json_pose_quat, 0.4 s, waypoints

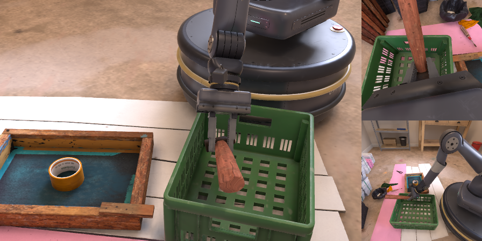R 545 304 236, 49 44 -75, 74 -66 10, 28. Camera 1054 729 769, -55 -60 -58, -74 68 0
{"arm": {"position": [0.545, 0.304, 0.236], "rotation": [0.100, -0.846, -0.399, -0.338], "gripper": 0.028}}

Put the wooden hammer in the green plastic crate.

{"arm": {"position": [0.469, 0.292, 0.181], "rotation": [0.036, -0.795, -0.557, -0.239], "gripper": 0.000}}
